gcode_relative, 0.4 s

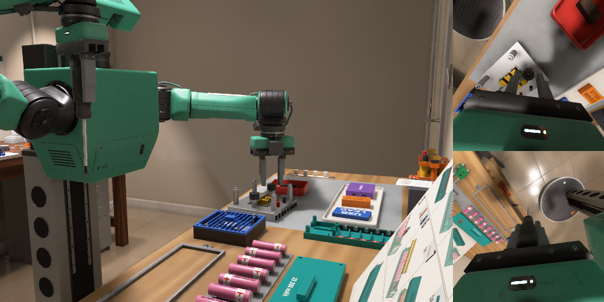R 334 -327 304, -1 0 -100, -95 32 1, 29. L 537 123 68, 0 0 -100, 82 58 0, 36. Base. Camera 877 -852 309, -43 89 -15, 90 44 -1

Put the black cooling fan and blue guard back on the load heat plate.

T1 G91 G1 X0.0 Y-0.1 Z0.0 A0.0 B0.0 C0.0 S0.0
T2 G91 G1 X8.3 Y-38.0 Z35.1 A0.1 B0.0 C26.2 S9.2
